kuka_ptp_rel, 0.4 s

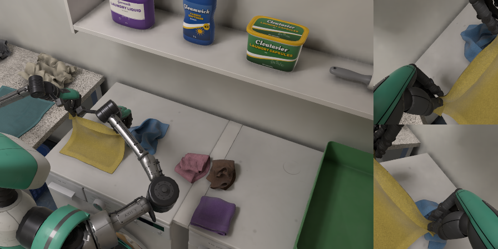R joints 102 36 -70 104 67 -83 46, 563 -47 992, 0 1 -100, 94 33 0, 0, tips 15 37 125, 21 52 126, 3 50 126, -13 47 122, -28 49 109. L joints 95 51 -60 110 70 -84 38, 561 149 993, 0 -1 -100, -96 28 -1, 0, tips 14 -38 125, 22 -52 126, 1 -50 126, -13 -47 121, -27 -49 109. Torso joints 162. Base. Camera -224 -719 2066, 62 30 -72, 44 -90 0

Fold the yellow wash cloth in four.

R: PTP_REL {A1 -0.32, A2 -0.15, A3 -0.36, A4 -0.24, A5 -0.67, A6 0.27, A7 0.08}
L: PTP_REL {A1 -0.40, A2 -0.12, A3 -0.26, A4 -0.27, A5 -0.54, A6 0.40, A7 0.11}
